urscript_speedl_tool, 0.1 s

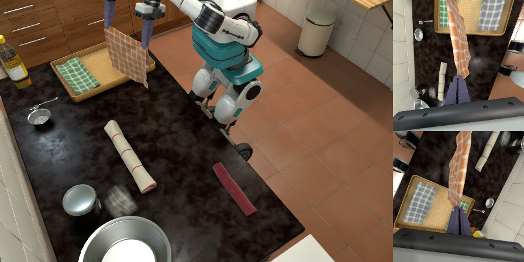R -396 826 1316, -24 93 -29, -59 -37 -72, 2. L -215 824 1166, -23 93 -29, 59 37 72, 2. Base. Camera 1897, 0 77 64, 100 0 0

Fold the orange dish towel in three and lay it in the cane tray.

speedl(in_tool([0.000, 0.000, 0.000, 0.00, 0.00, 0.00]), a=5) # right
rq_move(253) # right
speedl(in_tool([0.000, 0.000, 0.000, 0.00, 0.00, 0.00]), a=5) # left
rq_move(252) # left
set_base([0.000, 0.000, -0.54])
